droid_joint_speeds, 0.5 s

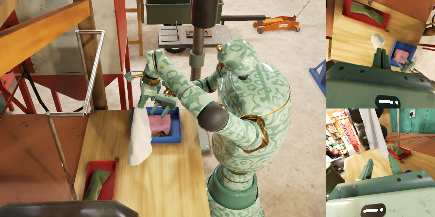R joints 14 35 -21 131 88 -46 -20, 423 -63 187, 44 89 -10, 90 -44 0, 44. L joints 150 28 -111 93 152 -103 96, 481 132 420, 31 0 -95, 9 -100 3, 2. Torso joints 331. Base. Camera 403 1072 1235, 0 -75 -66, -100 1 0

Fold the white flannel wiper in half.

[0.11, -0.45, -0.24, 0.02, -0.70, -0.27, 0.52, 0.67, -0.01, 0.00, 0.00, 0.00, -0.01, 0.01, 0.00, 1.00, 0.002, 0.000, 0.000, 0.000]
